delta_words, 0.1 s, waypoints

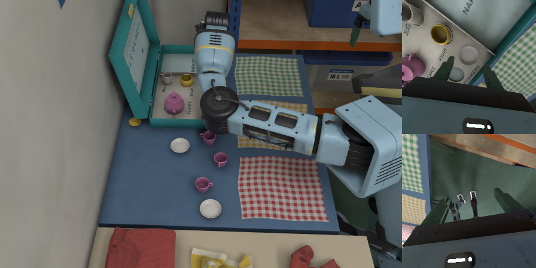R 547 782 1117, 0 100 0, 90 0 43, 110. L 36 877 1049, -5 99 12, 94 1 34, 66. Base. Camera 948, 0 75 66, 100 0 0

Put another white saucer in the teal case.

R right 0 L left 16 up 11 near 42 tipaway 0 open 10 B500500500
